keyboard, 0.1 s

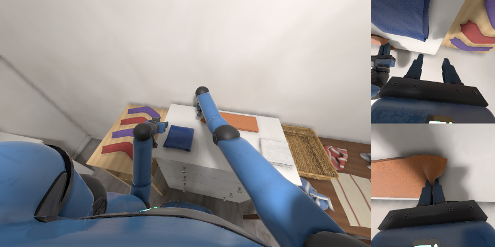R 148 654 598, 24 96 13, -95 21 23, 8. L -137 559 444, 15 67 73, -98 0 19, 48. Base. Head 11 52. Camera 1059, 0 78 62, 100 0 0

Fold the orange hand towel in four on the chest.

R> d1 r9 j1 x4
